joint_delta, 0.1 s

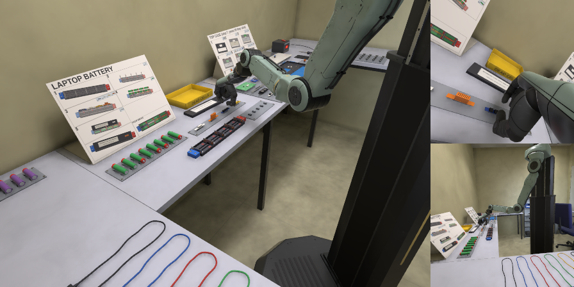R joints 76 19 80 12 -63 -19, 286 -594 805, 1 -2 -100, 52 -86 2, 10, tips 22 35 129, 24 75 131, 8 53 90, -13 49 80. Torso joints 673. Base. Camera 509 555 1334, -13 -84 -54, -99 16 -2

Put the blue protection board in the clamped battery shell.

R512521460546491420499t501500500i500499500m499500500r500499500 B500500500
